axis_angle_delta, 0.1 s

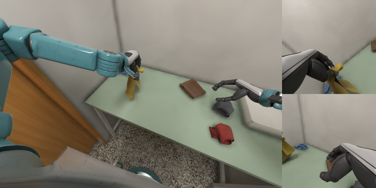R 548 -224 995, 1 69 -73, 97 17 17, 45, tips 15 17 124, 21 77 125, 4 77 125. L 550 183 1047, 43 -2 -90, -90 2 -43, 4, tips 17 -40 123, 26 -58 125, 5 -59 125. Base. Head 18 50. Camera 142 24 1359, 61 20 -77, 31 -95 0

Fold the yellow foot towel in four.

right position: -1.0 0.0 0.0; rotation: 0.87 0.49 0.00 5.1; gripper: 4.5; thumb: 0.0 0.0 0.0; index: 0.0 0.0 0.0; middle: 0.0 0.0 0.0
left position: 0.1 -2.5 2.9; rotation: -0.06 -0.64 -0.76 5.9; gripper: 0.0; thumb: 0.1 -2.7 -1.3; index: -0.6 2.0 -0.9; middle: 0.0 1.1 -0.6
base: 0.0 0.0 0.0
